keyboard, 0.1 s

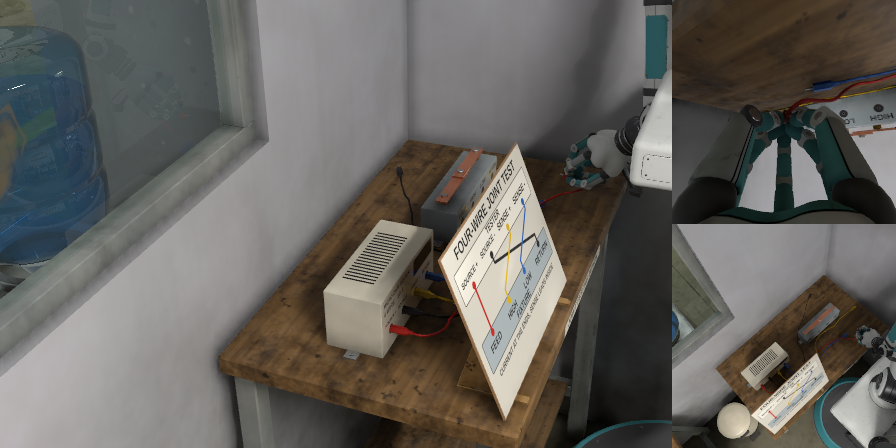R 470 999 1847, -54 69 48, -77 -64 6, 3, tips 0 -11 145, 16 2 145, 5 6 143, -5 7 143, -5 -3 142. Base. Camera 1069, -2 51 86, 100 5 0

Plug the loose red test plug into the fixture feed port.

> a1 r1 z2
